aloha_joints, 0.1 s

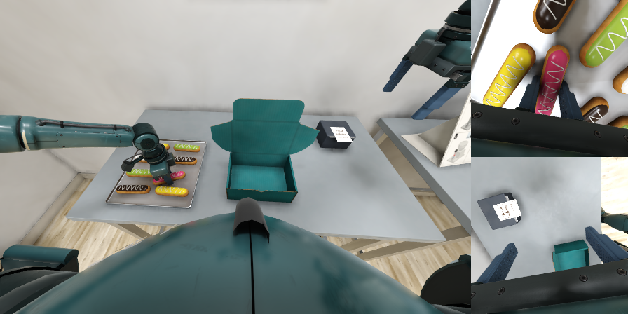R joints 125 57 -111 85 107 -100 -65, 479 -371 324, 1 0 -100, -100 0 -1, 110. L joints 92 56 -122 108 82 -61 -13, 409 277 16, 0 0 -100, 92 40 -1, 29. Torso joints 449. Base. Head 4 50. Camera 106 5 522, 64 4 -77, 7 -100 0
[1.612, 0.975, -2.125, 1.878, 1.431, -1.069, -0.232, 0.26, 2.179, 1.000, -1.941, 1.479, 1.869, -1.747, -1.128, 1.00, 0.449, 0.000, 0.000, 0.000, 0.069, 0.874]

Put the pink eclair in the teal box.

[1.639, 0.980, -2.134, 1.890, 1.445, -1.079, -0.233, 0.25, 2.182, 1.000, -1.944, 1.478, 1.870, -1.747, -1.128, 1.00, 0.448, 0.000, 0.000, 0.000, 0.069, 0.873]
